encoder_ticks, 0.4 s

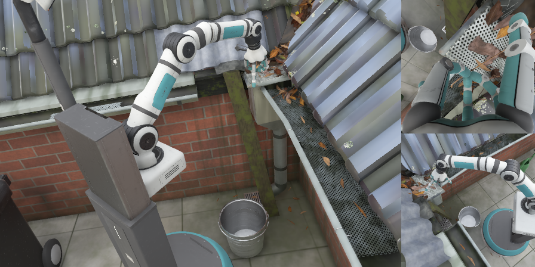R joints 5 42 62 8 62 42, 791 -29 1036, 25 10 -96, 63 -77 9, 1, tips 0 -6 133, 101 -33 139, 7 8 134, -6 6 134, -101 -33 139. Torso joints 636. Camera -423 -885 1756, 54 61 -58, 66 -74 -16
2102,2525,2755,2139,2751,2528,1,0,-6,133,101,-33,139,7,8,134,-6,6,134,-101,-33,139,636

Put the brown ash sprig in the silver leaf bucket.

2122,2476,2796,2174,2742,2497,0,0,-3,130,96,-31,142,3,4,130,-2,4,130,-102,-33,138,636
